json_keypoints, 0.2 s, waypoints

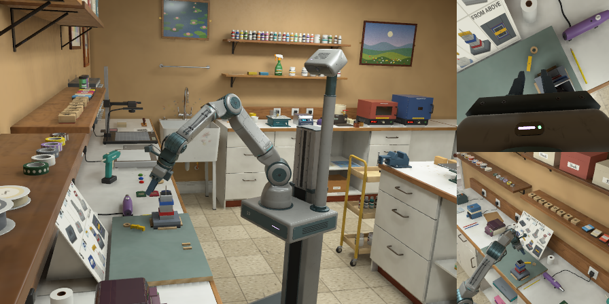R 663 -81 187, 33 -32 -89, -68 -73 1, 34. Camera 1354 1406 737, -57 -79 -23, -82 57 4
{"arm": {"points": [622.9, -41.8, 292.8, 681.2, -61.1, 186.3, 644.4, -100.3, 186.8]}}

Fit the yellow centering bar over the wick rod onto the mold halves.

{"arm": {"points": [647.9, -32.4, 243.0, 704.3, -57.8, 136.7, 663.4, -92.8, 137.0]}}
